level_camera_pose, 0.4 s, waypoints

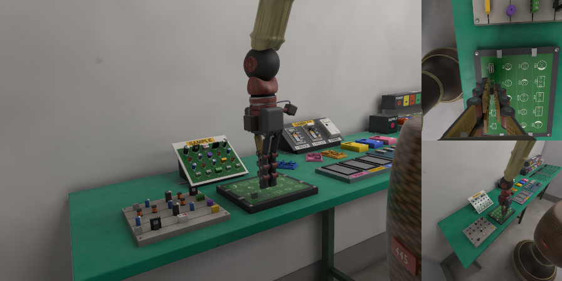R 119 249 696, 0 100 -1, -44 1 90, 7. Base. Camera 1111, -1 20 98, 100 7 0
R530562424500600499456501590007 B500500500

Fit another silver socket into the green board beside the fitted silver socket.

R530566424500600500456500590000
